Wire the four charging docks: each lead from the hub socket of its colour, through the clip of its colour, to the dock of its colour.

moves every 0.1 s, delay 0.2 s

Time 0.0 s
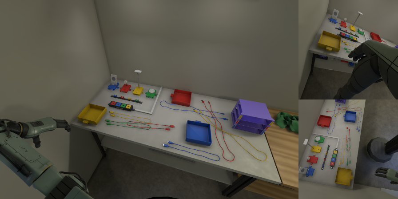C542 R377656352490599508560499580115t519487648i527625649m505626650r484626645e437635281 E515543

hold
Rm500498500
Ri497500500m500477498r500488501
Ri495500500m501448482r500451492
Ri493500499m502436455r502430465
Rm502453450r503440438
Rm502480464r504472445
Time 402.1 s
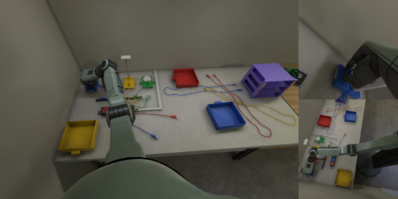C551 R401671416475594524403474500000t516544647i522569651m509554575r487551568e472625326 E483551

R500515500498500499500
hold
hold
hold
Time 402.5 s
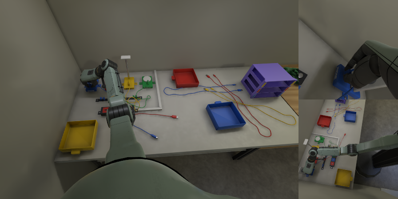C551 R401672416475594524403474500000t515544647i521569651m509554575r487551568e472624326 E483551

R500515500499499499500
R500516500499498499500
hold
R500517500
hold
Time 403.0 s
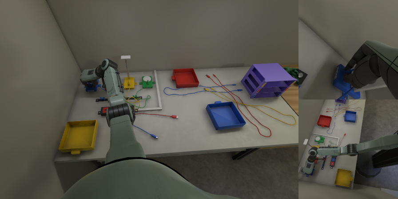C551 R401672416474594524404474498000t516544647i521570651m509554575r487551568e472624327 E483551

R500518500
R500518500499499499500
hold
hold
R499518500
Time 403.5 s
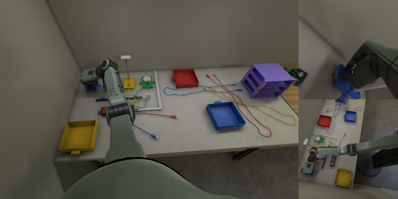C551 R401672416474593524404473497000t515545647i521570651m509554575r487551568e472624327 E483551

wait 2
R500512501t506521493i505473489m499500502r500500501
R500507500t505508497i502487494m500497504r500498505
R499504501t504494501i500503499m500497509r500499506
R499502500t504489501i499509499m500499512r500497509
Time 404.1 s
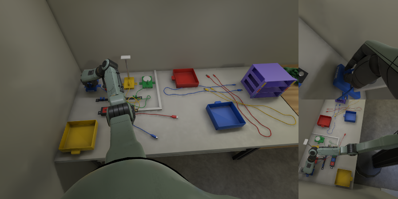C551 R402672416474594524404474497000t516544647i521570651m508554576r487551568e472624327 E483551

R500501500t504487502i499510500m499501512r500498508
Rt503487502i499508500m499503508
Rt502488502i499503500m499502505r500500502
Rt502490502i500499500m500501503
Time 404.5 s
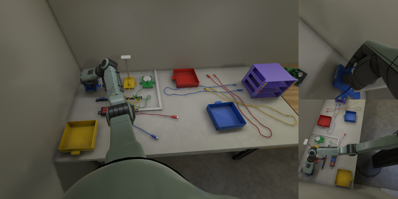C551 R402671415474594523403474497009t519538647i520580650m508552589r487548579e473623326 E483551

Rt502490502
Rt502490502
Rt502490502
Rm500500499
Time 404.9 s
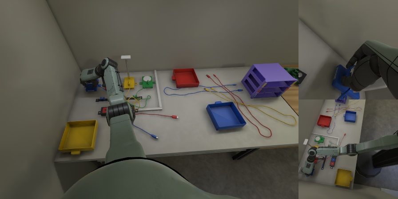C551 R402671415474594523403474497014t519534648i520581650m508553592r487548580e472623326 E483551

Ri500499500
R501503500499500498500i500498500
R500500501499499495500t502490502m500500499
R499497501500498493500
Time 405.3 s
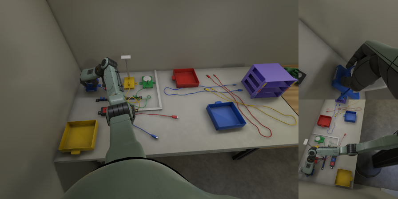C551 R402671415476594523403476497015t520532649i520580650m508553591r487548580e472623327 E483551

R498494501500498491500t501495501m499499499
R497490501500498491500t500501500
R497489500500498491500t499506499
R498492501501499492500t498508499i499501500m501500500
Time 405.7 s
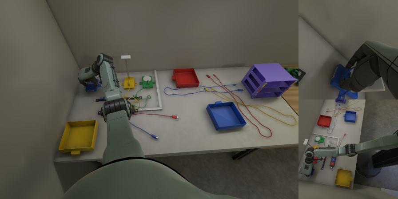C551 R402668415487597522401488494022t521525650i521579650m507552590r487548580e468617329 E483551

R499494501501499495500i500501500
R499497500500499497500t499503499
R500499500
hold
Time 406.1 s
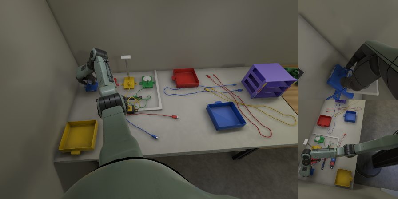C551 R401666415495597522400497493015t520532649i521579650m508552590r487548580e466613330 E483551

hold
R499500500t500501500i500498500
Rt500504500i500495500
R499500501i500495500
Rt500504500i501494500
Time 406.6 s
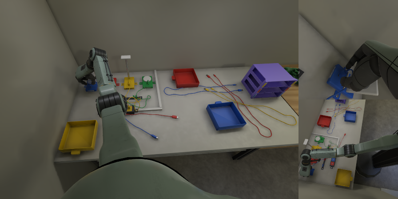C551 R401666415495597522400497493013t520533649i521578650m508552590r487548580e465612330 E483551

Rt500504500i501494500
Rt500504500i501494500
Rt499504500
Rt500504500i500501500
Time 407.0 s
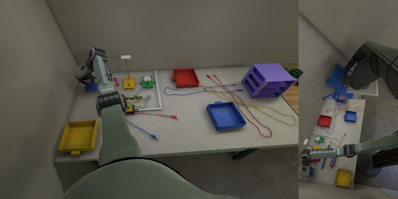C551 R401666416495597522400497493005t520538649i522571651m508552590r487548580e465612330 E483551

Rt500504500
Rt500505500
Rt500504500
Rt500505500
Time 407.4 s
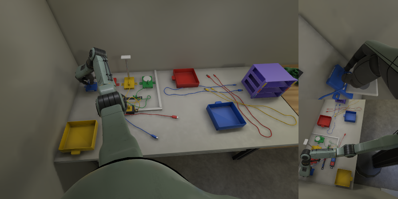C551 R401666416495597522400497493000t520543649i522571650m508552590r487548580e465612330 E483551

Rt500505500
Rt500501500i500498500
R501500499t500506498i501491498m500500498r500501499
Ri501490497m500500497r500501497
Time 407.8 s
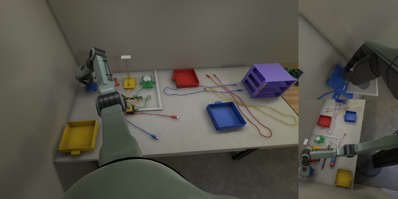C551 R401666416495597522400497493000t520547649i521572651m508552590r487548580e465612330 E483551

R501500500t500507498m500500496
R501500500i501493498m500500496r500500497
R501500500t501507498i501492498r500500497
Rt501508497i502491497m500500496r500500497
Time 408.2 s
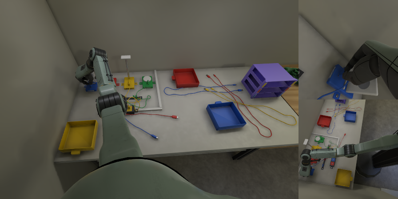C551 R401665416495597522400497493000t519548649i522568650m508552586r487549577e465613330 E483551

Rm500500496r500500497
Rm500500496r500501497
Ri501492498m500500496r500501497
Rm500500496r500501497
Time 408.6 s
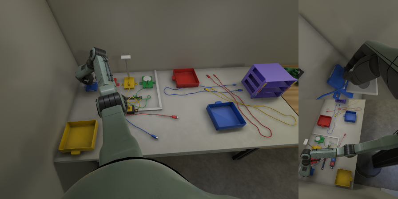C551 R402665416495597522400497493000t520548648i522568650m508553582r487549573e466613330 E483551

hold
R500501500t500509497i501491497m500501498r500501497
R500502500m500501498
R501504499t501510497i502490497r500501498
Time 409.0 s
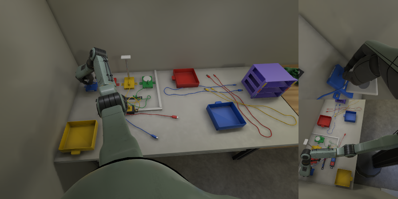C551 R401665416495597522400497493000t520548648i522567650m508553577r487551569e466613330 E483551

R501505499t501512496i502488496
R501506500t501514495i502486495
R501508500t501516495i502484494
R501509500t502518494i503482493
R501511500t503519493i504480492
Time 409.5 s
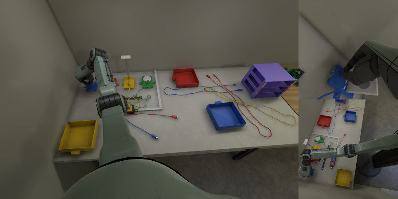C551 R401666416495597523400496493000t519548648i522567650m508554576r487551567e466613330 E483551

R501513499t503519493
R502514498
R502516498
R502517499
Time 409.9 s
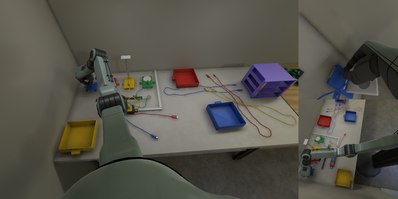C551 R401666416494597523400496493000t519550648i524567650m508554576r487551567e465614330 E483551

R502519500
R502520500
hold
hold
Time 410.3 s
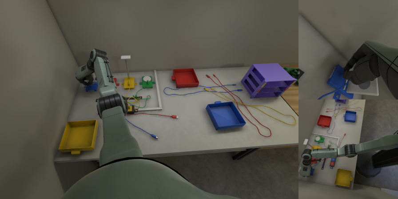C551 R401666416494597524400495493000t519550648i524568650m508554576r487551567e465614331 E483551

R503520499498503498500
R503520500498506498500
R503520500498506498500
R504519501498506499500
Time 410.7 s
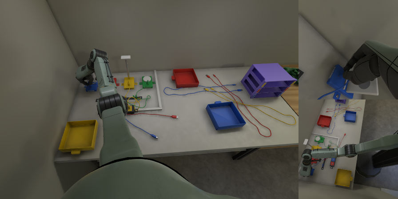C551 R401666416494597524400495496000t519550648i524568650m508554576r487551567e465616330 E483551

R505519500499507498500
R505519499499507498500
R503517499499506498500
R502517499498504498500
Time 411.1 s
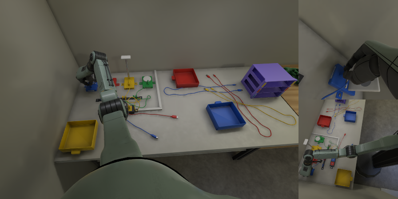C551 R401667416496597524400495506000t519550648i524568650m508554576r487551567e466621326 E483551

R501517499498500498500
R501517500499496498500
R502517500499498498500
R502517501498502498500
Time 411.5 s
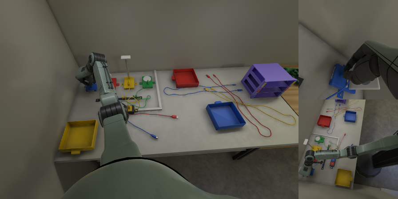C551 R401667416497597524401494509000t519550648i524567650m508554576r487551567e466621326 E483551

R502518500498500497500
R503518500498497497500
R503518500498498498500
hold
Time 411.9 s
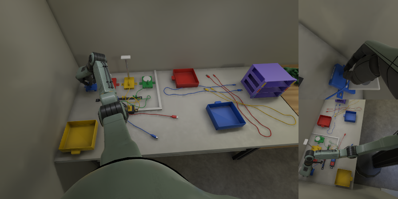C551 R401667416497597524400495508000t519550648i524567650m508554576r487551567e466620327 E483551

hold
R501512500t502516494i501483493m500500501r500500501
R500506500499499498500t502503498i500494497m500499506r500498505
R500503501499496498500t501490500i498506499m500498509r500497508
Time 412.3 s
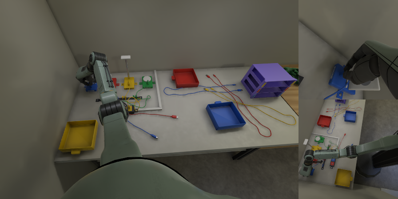C551 R401667416496597524400494507000t519550648i524567650m508554576r487551567e466620327 E483551

R500500501500493498500t501486500i498511500m500499507r500499507
R501496500500495499500t501485501i497512501r500499507
R501492499t500490501m499500503r500500505
R500487498t500497500i499502500
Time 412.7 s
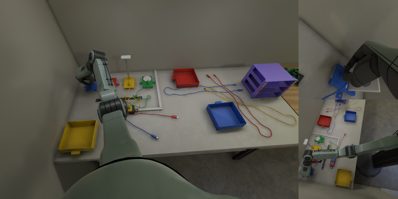C551 R402667415497597523400497500005t519540648i521574649m509552584r487549575e466617328 E483551

R500483495501499500500i500499500m500500503
R500477492505497499500t500501500m500500503
R500475489508496498500
R500479490507496498500m500501502
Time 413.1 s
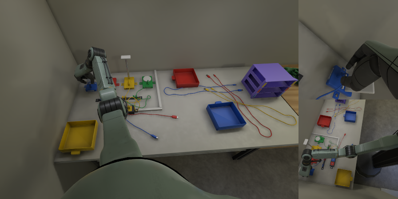C551 R402660414496597525400497498012t520534648i520579650m508552587r487549579e466620326 E483551

R499485492505497498500
R499493496502498499500
hold
R501500501500500500500
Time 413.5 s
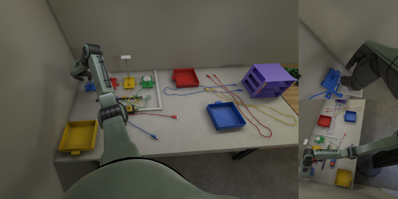C551 R402651410497594534400500493012t520534649i520578650m508552589r487549579e465624323 E483551

hold
R501500499
R509500492501497500500
R519501485502494500500
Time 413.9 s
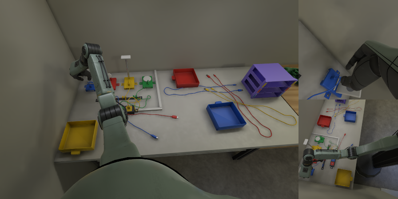C551 R402651410497594534400500493012t520534649i520578650m508553590r487549579e465624323 E483551

R530502477502491500500
R537503471502489500500
R540506469503488501500
R540508469503487501500
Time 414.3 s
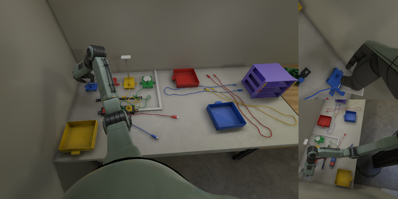C551 R412651402493593537402500482012t520534649i520578650m508553590r487549579e473634317 E483551

R540510469502487500500
R539512471501488500500
R532511476501490500500
R523509483501493500500
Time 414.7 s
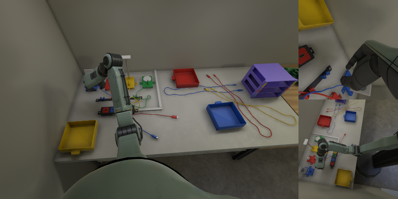C551 R429655389484590540407500464012t520534649i520578650m508553590r487549579e484645309 E483551

R512505491500496500500
hold
hold
hold
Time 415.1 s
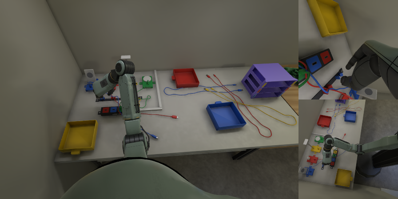C551 R437658383480590540410500456012t520534649i520578650m508553590r487549579e487648306 E483551

R505503503500497501500
R510506507501492502500
R517509512502487503500
R521510515503484504500
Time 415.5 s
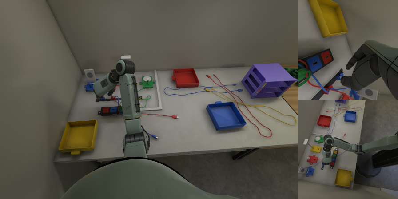C551 R439659384478589539412499452012t520534649i520578650m508553590r487549579e489647307 E483551

R518509513503486504500
R513506509502491503500
R506503505501496501500
hold
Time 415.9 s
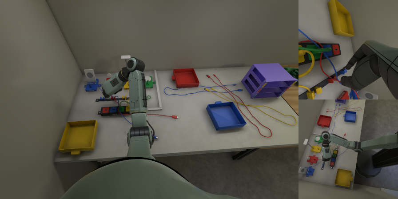C551 R446663389465586536424497435012t520534649i520578650m508553590r487549579e493643313 E483551

R500500500
R500500500500500500500
hold
hold
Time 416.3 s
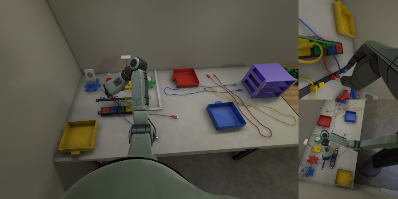C551 R447663390463586536426497433012t520534649i520578650m508553590r487549579e494643313 E483551

R500504500
R499509500
R499513500
R498515501
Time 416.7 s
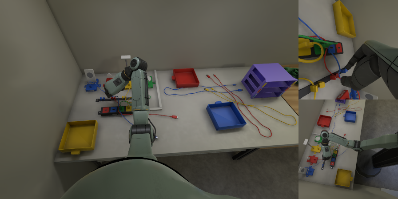C551 R447664390463586536426496433012t520534649i520578650m508553590r487549579e494643313 E483551

R498512501
R499507501
R500503501
R500501500
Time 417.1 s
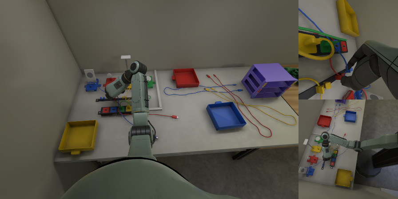C551 R446670391463586536426496433012t520534649i520578650m508553590r487549579e493644312 E483551

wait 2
Rt500503500i501497500
Rt500505500i501495500
hold
Rt500504500i500495500
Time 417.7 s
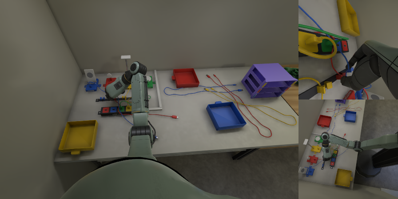C551 R446670391463586536426496433010t520536649i521577650m508553590r487549579e493644312 E483551

Rt500504500i500495500
Rt499504500i500495500
Rt500504500i501495500
Rt500504500i501495500
